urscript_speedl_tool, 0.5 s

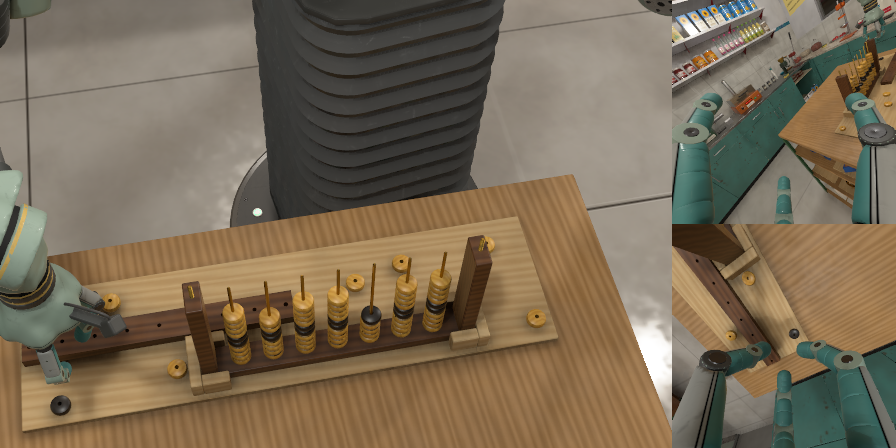R -311 1031 479, 0 100 1, -76 1 -65, 34, tips 0 -25 147, 22 13 147, -22 13 146. L 508 872 779, -49 7 -87, -87 4 49, 142, tips 0 82 147, 71 -41 147, -71 -41 147. Camera 2013, 0 85 53, 100 0 0

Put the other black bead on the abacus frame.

speedl(in_tool([-0.014, 0.044, 0.159, 0.01, 0.01, 0.00]), a=5) # right
rq_move(194) # right
set_thumb([0.000, 0.000, 0.000]) # right
set_index([0.000, 0.000, 0.000]) # right
set_middle([0.000, 0.000, 0.000]) # right
speedl(in_tool([0.000, 0.000, 0.000, 0.00, 0.00, 0.00]), a=5) # left
rq_move(0) # left
set_thumb([0.000, 0.000, 0.000]) # left
set_index([0.000, 0.000, 0.000]) # left
set_middle([0.000, 0.000, 0.000]) # left
